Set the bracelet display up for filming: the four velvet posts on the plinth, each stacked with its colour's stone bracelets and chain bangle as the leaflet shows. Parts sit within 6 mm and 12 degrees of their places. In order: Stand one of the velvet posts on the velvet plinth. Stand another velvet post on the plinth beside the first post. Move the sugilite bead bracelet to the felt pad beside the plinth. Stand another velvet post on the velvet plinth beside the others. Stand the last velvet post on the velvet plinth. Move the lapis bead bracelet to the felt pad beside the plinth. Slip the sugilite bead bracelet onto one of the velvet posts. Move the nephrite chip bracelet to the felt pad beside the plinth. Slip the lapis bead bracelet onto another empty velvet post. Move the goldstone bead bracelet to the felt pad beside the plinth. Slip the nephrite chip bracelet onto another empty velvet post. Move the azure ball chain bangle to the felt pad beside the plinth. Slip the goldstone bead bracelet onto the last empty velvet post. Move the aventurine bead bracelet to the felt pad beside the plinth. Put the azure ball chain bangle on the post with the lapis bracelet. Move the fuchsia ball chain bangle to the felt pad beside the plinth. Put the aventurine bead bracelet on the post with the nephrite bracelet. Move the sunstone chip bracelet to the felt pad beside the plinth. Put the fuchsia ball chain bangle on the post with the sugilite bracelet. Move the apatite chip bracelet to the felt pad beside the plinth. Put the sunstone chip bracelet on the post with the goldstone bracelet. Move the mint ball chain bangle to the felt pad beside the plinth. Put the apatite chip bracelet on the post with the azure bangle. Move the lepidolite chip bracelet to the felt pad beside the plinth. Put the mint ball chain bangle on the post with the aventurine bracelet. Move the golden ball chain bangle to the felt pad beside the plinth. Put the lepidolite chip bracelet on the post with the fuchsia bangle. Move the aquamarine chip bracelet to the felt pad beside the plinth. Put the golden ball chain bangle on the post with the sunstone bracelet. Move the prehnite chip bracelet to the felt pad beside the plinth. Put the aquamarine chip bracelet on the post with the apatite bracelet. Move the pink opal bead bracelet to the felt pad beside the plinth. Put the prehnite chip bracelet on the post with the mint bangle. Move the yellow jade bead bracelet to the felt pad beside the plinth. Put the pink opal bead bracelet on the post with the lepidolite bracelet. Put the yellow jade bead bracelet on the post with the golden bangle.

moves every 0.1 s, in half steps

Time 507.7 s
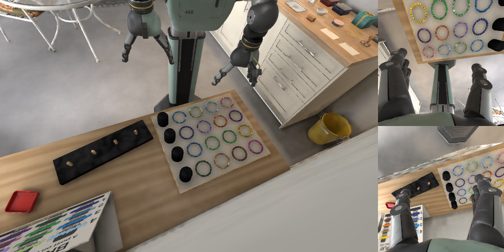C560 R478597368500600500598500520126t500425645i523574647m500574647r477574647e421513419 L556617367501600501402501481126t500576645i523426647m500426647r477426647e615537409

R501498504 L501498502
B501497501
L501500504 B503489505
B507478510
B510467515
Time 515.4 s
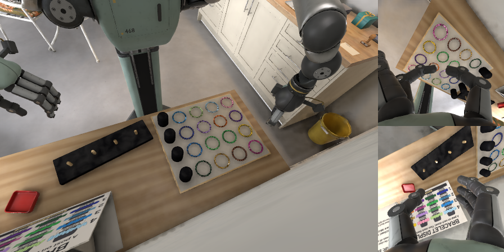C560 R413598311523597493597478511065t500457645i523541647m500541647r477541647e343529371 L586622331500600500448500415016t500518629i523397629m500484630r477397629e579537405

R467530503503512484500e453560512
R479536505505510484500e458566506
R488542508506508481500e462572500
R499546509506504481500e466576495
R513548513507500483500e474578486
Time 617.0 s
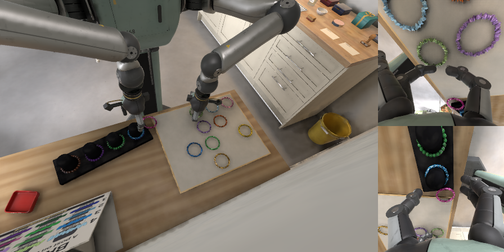C560 R464652341490599495446499584078t500451645i523547647m500547647r477602629e410545320 L527670365493599513489512401016t500518629i523398629m500484631r477397629e584570395

R548528543496498506500e602506508 L600498515499530490500e527476543
R543538540496498506500 L600498515499530490500e520466542
R538538536496500506500 L596498514499528492500e518468540
R530534532 L584498512499524492500e517480537
R523526524497500503500 L565498510498520494500e512488530
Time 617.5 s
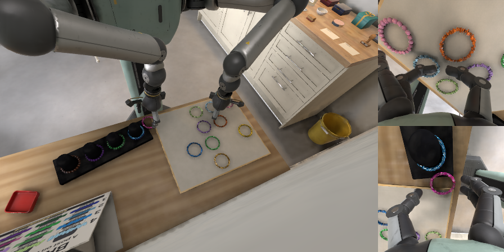C560 R474661350484598492446498584078t500451645i523547647m500547647r477602629e434549323 L551670368502599513467513407016t500518629i523398629m500484631r477397629e591563407

R513516514 L537496504499512496500e508496518
L513496502
R498500501
hold
hold
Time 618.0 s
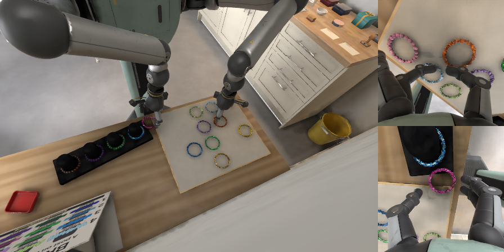C560 R476663352483598491446498584078t500451645i523547647m500547647r477602629e439551324 L556670369505599512462513408016t500518629i523398629m500484631r477397629e592562410

hold
hold
hold
R496498499 L496498501
R493500498 L494498500
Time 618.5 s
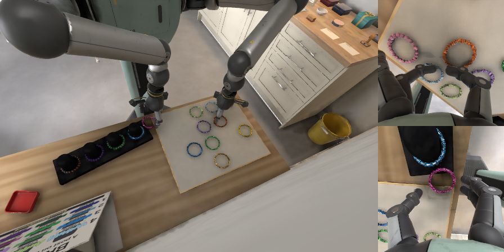C560 R476663352483598491446498584078t500451645i523547647m500547647r477602629e439551324 L556670369505599512462513408016t500518629i523398629m500484631r477397629e592562410

hold
hold
R499498503
hold
R496506501 L504504499
